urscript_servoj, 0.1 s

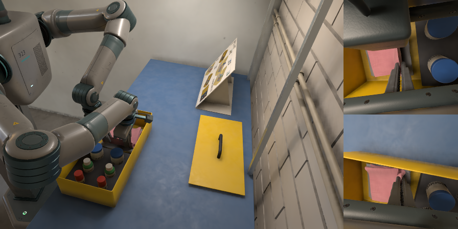R joints 92 44 -103 117 -87 69 82, 516 -156 44, -7 22 -97, -21 -96 -20, 4. L joints 108 -15 -116 103 98 -70 101, 431 -138 43, 15 17 -97, -19 -96 -20, 5. Torso joints 646. Base. Camera 684 -831 765, 1 78 -63, 100 4 6
servoj([1.5978, 0.7716, -1.7906, 2.0353, -1.5102, 1.1981, 1.4364]) # right
rq_move(247) # right
servoj([1.8860, -0.2656, -2.0211, 1.7999, 1.7019, -1.2142, 1.7603]) # left
rq_move(244) # left
set_torso([0.646])
set_base([0.000, 0.000, 0.0000])

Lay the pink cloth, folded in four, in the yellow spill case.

servoj([1.5975, 0.7667, -1.7900, 2.0318, -1.5101, 1.1981, 1.4386]) # right
rq_move(255) # right
servoj([1.8859, -0.2634, -2.0223, 1.8025, 1.7006, -1.2131, 1.7608]) # left
rq_move(241) # left
set_base([0.000, 0.000, 0.0001])
